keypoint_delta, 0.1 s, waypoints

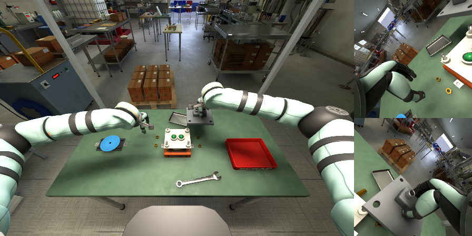R 116 420 433, 0 100 0, 0 0 100, 30, tips 13 17 104, 17 60 106, 3 60 106. L -152 447 359, 0 100 0, -1 0 -100, 38, tips 13 -13 105, 18 -64 105, 3 -64 105. Base. Head 0 42. Camera 599, 0 73 69, 100 0 0

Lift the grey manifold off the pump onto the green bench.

R522499514500500516501500488t502523493i500484496m500491497 L511500502501499496500499505t500500500i500500500m500500500 B501501500 E498500
